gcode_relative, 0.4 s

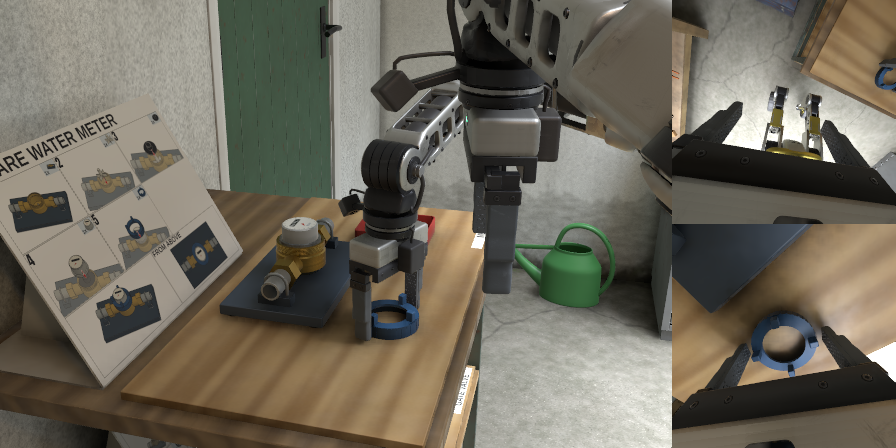R 406 -192 28, 0 0 -100, -56 -83 0, 100. L 313 136 272, 0 0 -100, 0 -100 0, 110. Base. Camera 377 730 526, 10 -92 -37, -99 -10 -1

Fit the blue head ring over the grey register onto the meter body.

T1 G91 G1 X0.1 Y0.1 Z-0.3 A0.0 B0.0 C0.0 S71.2
